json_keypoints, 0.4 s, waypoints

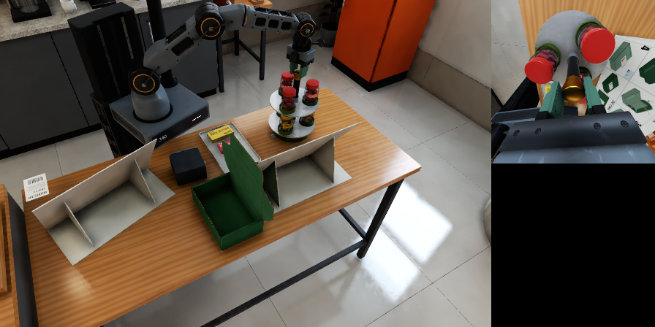R 413 474 1106, 1 -1 -100, 100 -1 1, 35. Base. Camera 1116 -543 1864, -48 49 -73, 71 70 0
{"arm": {"points": [412.3, 474.4, 1225.6, 385.5, 473.9, 1105.4, 440.6, 473.5, 1105.7]}, "base": [0.0, 0.0, 0.000]}

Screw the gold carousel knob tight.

{"arm": {"points": [410.9, 473.8, 1225.8, 376.8, 473.9, 1105.6, 446.5, 472.3, 1106.0]}, "base": [0.3, 0.0, 0.001]}
